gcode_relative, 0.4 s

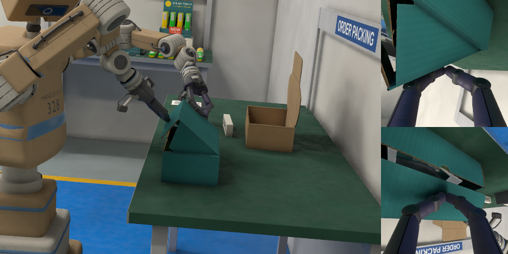R 404 82 929, 62 34 -71, -49 87 -1, 0, tips 0 -4 146, 0 7 147. L 520 196 926, 27 -78 -57, 81 50 -30, 0, tips 0 8 145, 0 -6 146. Base. Camera 430 -1566 1347, 3 97 -26, 100 -1 8

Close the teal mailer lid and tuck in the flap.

T1 G91 G1 X12.9 Y-0.2 Z-21.0 A0.0 B0.0 C0.0 S0.3
T1 M100 (thumb) 0.0 -6.6 2.8
T1 M100 (index) 0.0 9.3 4.8
T2 G91 G1 X-5.5 Y0.2 Z-6.2
